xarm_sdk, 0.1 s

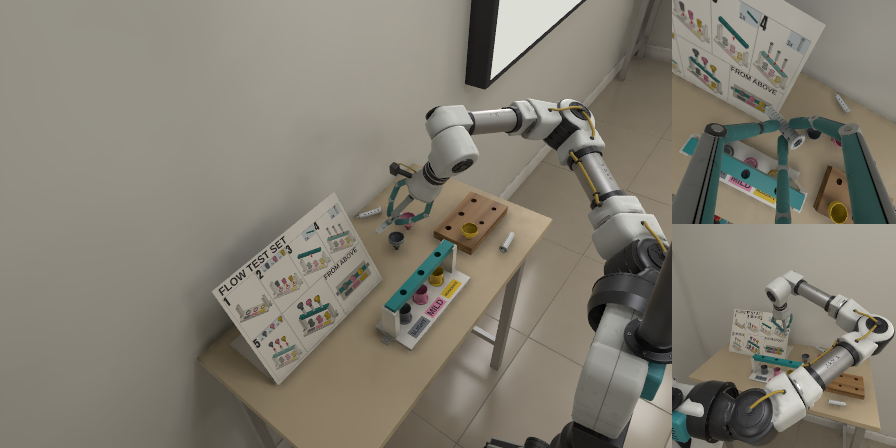R 589 -150 248, 51 5 -86, -9 -99 -11, 15, tips 0 -13 199, 14 7 199, -13 6 199. Base. Camera 107 629 1133, 47 -54 -69, -82 -57 -11
arm.set_servo_cartesian([588.8, -149.8, 248.4, -172.9, -30.3, -8.7])
arm.set_gripper_position(73)
arm.move_thumb(0.0, -12.5, 198.7)
arm.move_index(13.6, 6.5, 198.9)
arm.move_middle(-13.1, 5.7, 199.1)
base.move(0.0, 0.0, 0.0)

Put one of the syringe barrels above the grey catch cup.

arm.set_servo_cartesian([565.6, -119.6, 247.8, -190.8, -29.3, 24.4])
arm.set_gripper_position(1)
arm.move_thumb(0.0, -11.6, 198.4)
arm.move_index(9.5, 5.6, 197.9)
arm.move_middle(-8.9, 5.0, 198.1)
base.move(0.0, 0.1, 0.0)
